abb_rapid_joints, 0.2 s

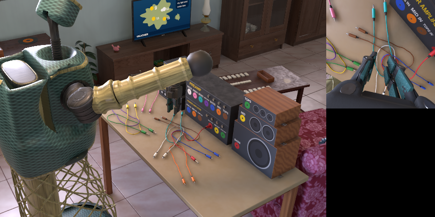R joints 115 29 52 113 102 59 49, 662 -62 138, 0 0 -100, 42 -91 0, 30. Torso joints 649. Base. Camera -526 -1670 1350, 49 70 -52, 83 -56 1
MoveAbsJ [114.5,28.8,51.6,112.6,102.0,59.1,48.5], vmax, fine, tool0;
g_MoveTo 30.1;
Set_torso [649.4];
Set_base [0.0,0.0,0.0];

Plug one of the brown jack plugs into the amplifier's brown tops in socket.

MoveAbsJ [114.5,26.1,51.2,111.5,103.1,57.9,66.9], vmax, fine, tool0;
Set_torso [648.2];
